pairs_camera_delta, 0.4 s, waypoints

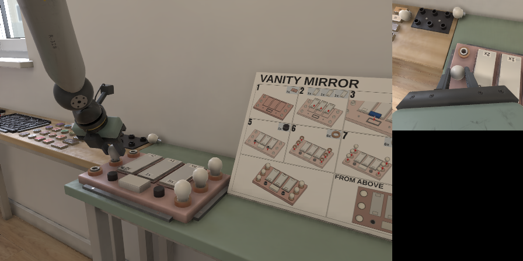R -219 53 771, 15 59 79, 97 6 -23, 33. Base. Camera 1061, -1 -95 -30

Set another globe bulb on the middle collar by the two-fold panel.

position x=+0 y=+0 z=+0 rotation rx=-0.1 ry=+0.0 rz=+0.0 grip=+15 | base forward=+0 left=+0 turn_left=+0.0
